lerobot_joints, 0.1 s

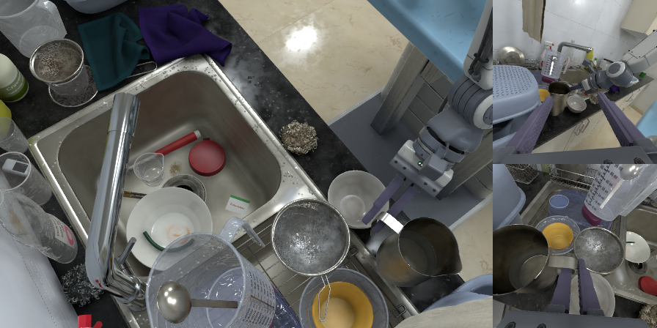R joints -54 31 122 77 -27 136, 654 145 132, 65 14 -74, 23 -97 1, 10. L joints 88 15 136 47 94 44, 464 317 294, 71 -65 -27, -55 -75 37, 80. Torso joints 691. Camera 944 184 825, -23 -32 -92, -82 57 1
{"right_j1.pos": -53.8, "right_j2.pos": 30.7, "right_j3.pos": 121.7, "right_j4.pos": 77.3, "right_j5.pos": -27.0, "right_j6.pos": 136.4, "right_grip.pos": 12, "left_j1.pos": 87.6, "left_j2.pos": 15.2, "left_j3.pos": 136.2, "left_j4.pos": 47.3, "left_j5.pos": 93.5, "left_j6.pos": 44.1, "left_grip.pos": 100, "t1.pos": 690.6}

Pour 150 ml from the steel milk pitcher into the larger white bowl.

{"right_j1.pos": -53.7, "right_j2.pos": 26.6, "right_j3.pos": 121.4, "right_j4.pos": 84.3, "right_j5.pos": -25.9, "right_j6.pos": 128.6, "right_grip.pos": 0, "left_j1.pos": 87.6, "left_j2.pos": 15.2, "left_j3.pos": 136.3, "left_j4.pos": 47.3, "left_j5.pos": 93.5, "left_j6.pos": 44.1, "left_grip.pos": 100, "t1.pos": 690.8}
